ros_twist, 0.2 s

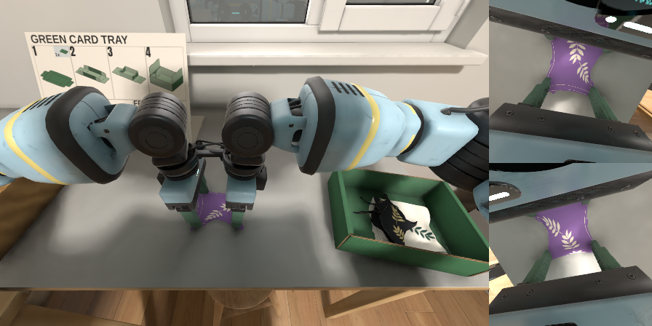R 458 15 794, 0 10 -99, 100 -2 0, 76. L 457 98 794, 0 -9 -100, -100 3 0, 73. Base. Head 0 46. Camera 237 -1 1149, 70 0 -71, 0 -100 0

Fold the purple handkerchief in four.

right_twist: {linear: {x: 0.002, y: -0.012, z: 0.000}, angular: {x: -0.07, y: 0.00, z: 0.02}}
right_gripper: {position: 0.081}
left_twist: {linear: {x: -0.002, y: 0.011, z: -0.006}, angular: {x: 0.04, y: 0.00, z: 0.02}}
left_gripper: {position: 0.076}
cmd_vel: {linear: {x: 0.000, y: 0.000}, angular: {z: 0.00}}
head: {pan: 0.00, tilt: 0.00}
